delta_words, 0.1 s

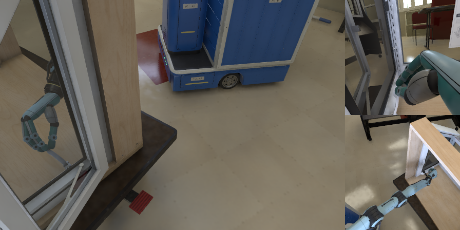R -357 675 525, 28 70 -65, -77 -24 -59, 1, tips 19 47 147, 25 63 148, 5 69 149, -15 62 145, -33 65 130. Camera 1065, 3 71 70, 100 -4 0

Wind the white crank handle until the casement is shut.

R left 30 down 20 away 10 cw 1 close 1t501517493i499492497m501493497r500500500l500500500
